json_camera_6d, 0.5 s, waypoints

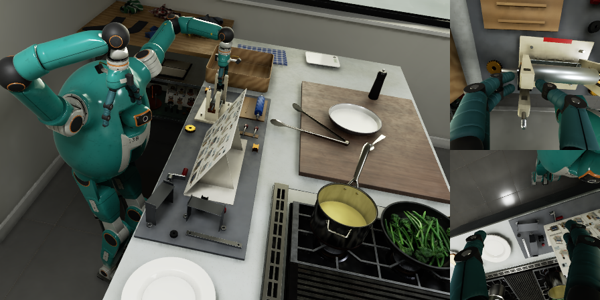R -314 -121 1183, -10 78 62, 43 -53 73, 126, tips 0 -75 146, 12 74 147, -12 74 147. L -17 -343 1919, -10 78 62, -19 60 -78, 33, tips 0 26 145, 12 -25 147, -12 -24 146. Base. Camera 1078, 10 -78 -62
{"right": {"position": [-0.314, -0.121, 1.183], "rotation": [-0.898, -0.340, 0.279, 0.429, -0.532, 0.730], "gripper": 0.126, "thumb": [0.000, -0.075, 0.146], "index": [0.012, 0.074, 0.147], "middle": [-0.012, 0.074, 0.147]}, "left": {"position": [-0.017, -0.343, 1.919], "rotation": [0.977, 0.195, -0.088, -0.189, 0.598, -0.779], "gripper": 0.033, "thumb": [0.000, 0.026, 0.145], "index": [0.012, -0.025, 0.147], "middle": [-0.012, -0.024, 0.146]}, "base": [0.000, 0.000, 0.000]}

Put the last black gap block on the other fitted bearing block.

{"right": {"position": [-0.314, -0.121, 1.183], "rotation": [-0.898, -0.340, 0.279, 0.429, -0.532, 0.730], "gripper": 0.126, "thumb": [0.000, -0.075, 0.146], "index": [0.012, 0.074, 0.147], "middle": [-0.012, 0.074, 0.147]}, "left": {"position": [-0.010, -0.399, 1.874], "rotation": [0.977, 0.196, -0.087, -0.189, 0.598, -0.779], "gripper": 0.033, "thumb": [0.000, 0.025, 0.145], "index": [0.012, -0.024, 0.147], "middle": [-0.012, -0.024, 0.146]}, "base": [0.000, 0.000, 0.000]}
